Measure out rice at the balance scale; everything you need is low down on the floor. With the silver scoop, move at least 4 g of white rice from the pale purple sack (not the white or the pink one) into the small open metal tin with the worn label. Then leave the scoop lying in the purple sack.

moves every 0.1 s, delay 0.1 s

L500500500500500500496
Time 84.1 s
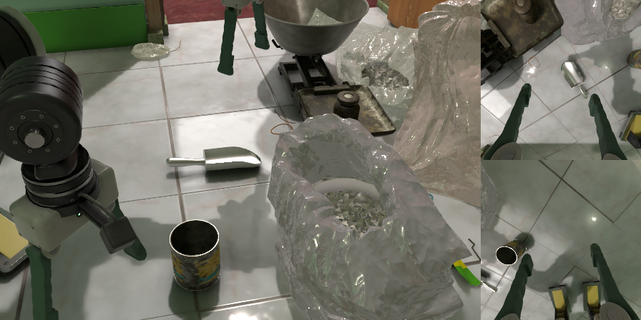C538 R454619344500600500446500416124e369546317 L497615487500600500446500416124e437506515

L494504496500495499500
L485510491499487498490
L475520486498480495500
L469530482497475492495
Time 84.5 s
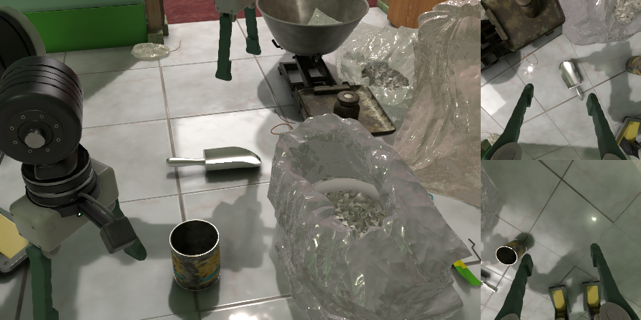C538 R454619344500600500446500416124e369546317 L491619483503600499461500408114e427509512

L470535482497475489500
L475535486497478487500
L480535489498481486497
L483539491499483486500
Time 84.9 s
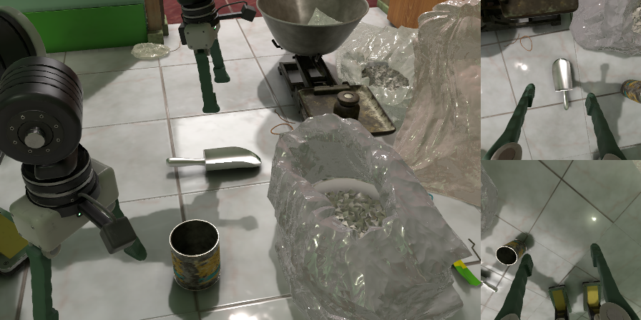C538 R454619344500600500446500416124e369546317 L480636476522597499497500400107e403516499

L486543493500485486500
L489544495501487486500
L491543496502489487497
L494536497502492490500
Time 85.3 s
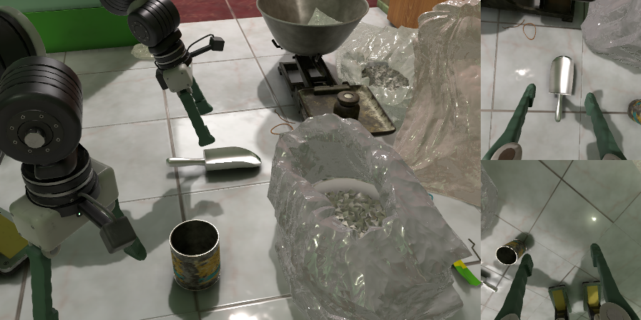C538 R454619344500600500446500416124e369546317 L476653473537593505514500401104e394525482

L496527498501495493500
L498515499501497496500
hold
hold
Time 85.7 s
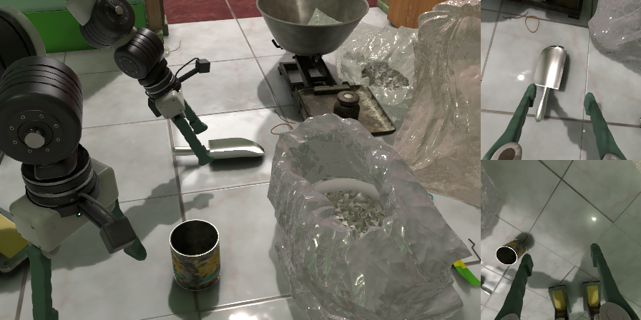C538 R454619344500600500446500416124e369546317 L475660473543590508519500402104e395529475

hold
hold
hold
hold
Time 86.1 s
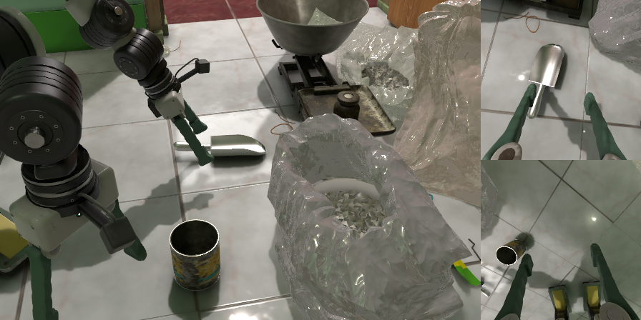C538 R454619344500600500446500416124e369546317 L475660473543590508519500402104e395529475

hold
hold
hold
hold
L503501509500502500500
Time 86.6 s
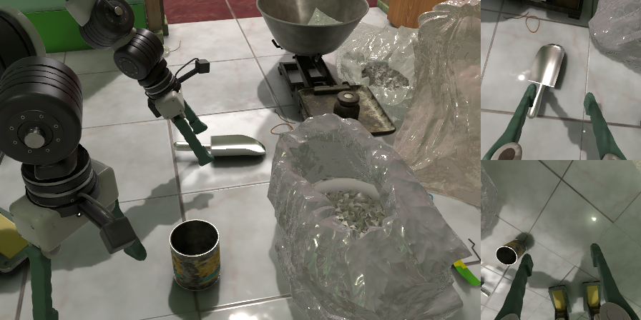C538 R454619344500600500446500416124e369546317 L475660473543590508519500402104e395529475

L505502518500504500500
L507502528500506500500
L507504532500506500496
L509512524500505500500
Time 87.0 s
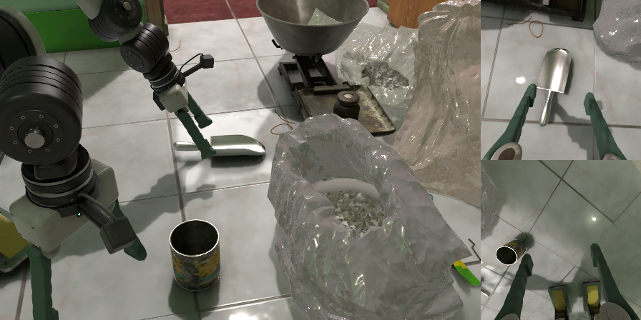C538 R454619344500600500446500416124e369546317 L477661484544590505511501401104e400528482

L510520512499503500492
L510522504
L508520502
L506515500
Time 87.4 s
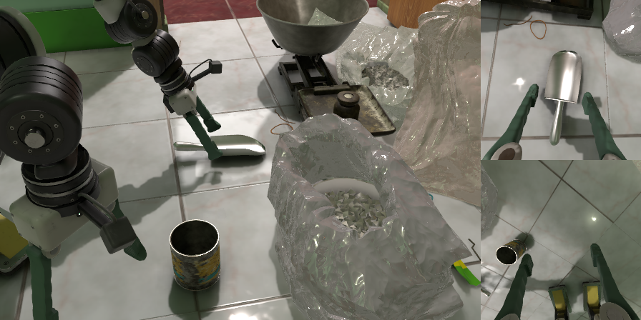C538 R454619344500600500446500416124e369546317 L481670487544590503509499400096e411533480

L504510500501500501460
L502504500501500501460
L501501500500499500460
L500500500500499500460
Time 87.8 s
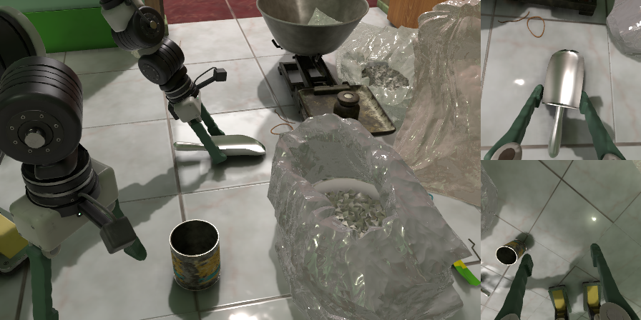C538 R454619344500600500446500416124e369546317 L482673487544590504509500400070e414534478

L500500500500500500490
L500500500500500500490
L500499500500500500490
L500490500500501500500
L500478500
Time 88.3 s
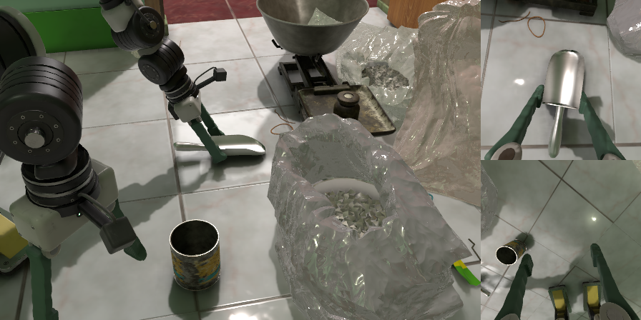C538 R454619344500600500446500416124e369546317 L482672487544590504509500400069e412534479

L500466500500502500500
L501457499500503500500
L502450498500506499500
L504446495499509499500
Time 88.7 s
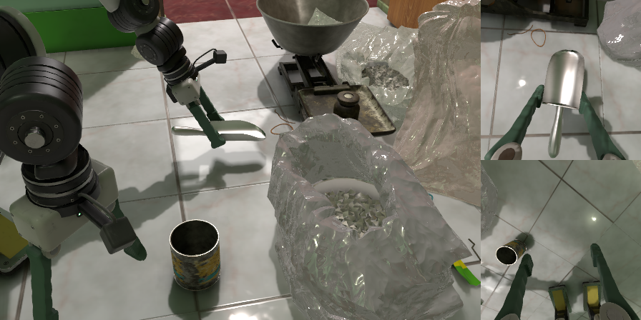C538 R454619344500600500446500416124e369546317 L482656487543590503506501400069e401523489

L508442491499514499500
L512440487499518500500e500460541
L517441481499522500500e513460542
L522445473499525501500
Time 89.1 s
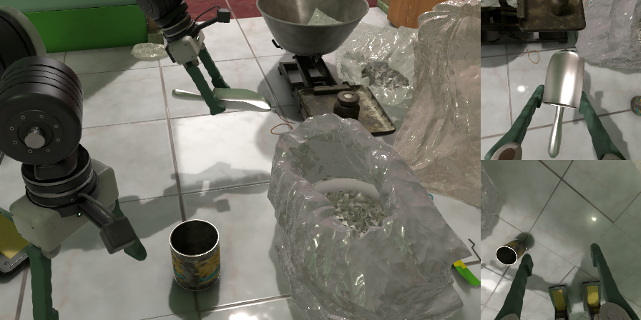C538 R454619344500600500446500416124e369546317 L486631483543590494484501401069e399507505

L528453465500526502500
L534463459501527502500
L539475454502526503500
L541485452503524505500
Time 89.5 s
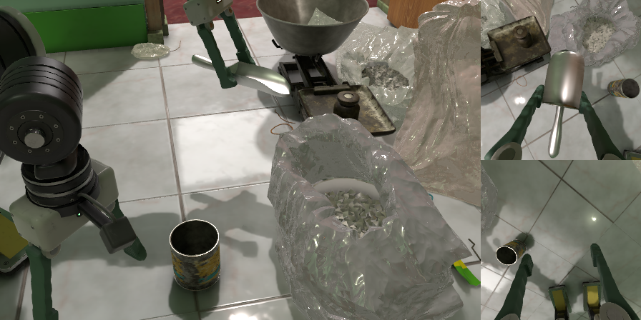C538 R454619344500600500446500416124e369545317 L499613468535591480448501415069e419501517

L537492457503520505500
L531497465504516505500e570505492
L528499469504514504500e563506487
L527501472504513504500
